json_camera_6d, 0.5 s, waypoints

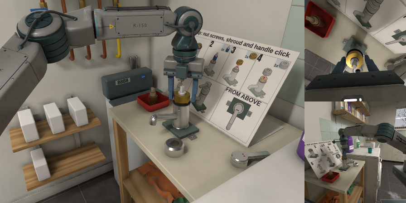R 94 -16 728, 1 87 48, 95 13 -27, 59. Base. Camera 1235, -1 -88 -47
{"arm": {"position": [0.094, -0.016, 0.728], "rotation": [0.297, -0.467, 0.833, 0.955, 0.131, -0.266], "gripper": 0.059}, "base": [0.000, 0.000, 0.000]}

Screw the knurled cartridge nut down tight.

{"arm": {"position": [0.094, -0.016, 0.728], "rotation": [-0.566, -0.394, 0.724, 0.824, -0.280, 0.492], "gripper": 0.058}, "base": [0.000, 0.000, -0.001]}
